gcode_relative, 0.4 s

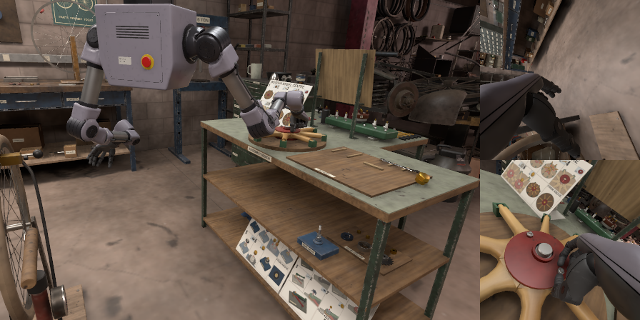R 591 -445 860, 9 10 -99, 96 -26 6, 5, tips 16 32 108, 22 61 109, 5 43 74, -11 40 66, -27 37 59. L 188 446 667, -52 1 -85, -22 -97 12, 96, tips 15 12 123, 26 -105 124, 5 -106 125, -16 -106 122, -40 -102 103. Base. Camera -956 -663 1232, 90 29 -33, 33 -94 4

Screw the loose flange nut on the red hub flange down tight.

T1 G91 G1 X0.7 Y-1.4 Z0.6 A-3.6 B-2.8 C28.0 S6.0
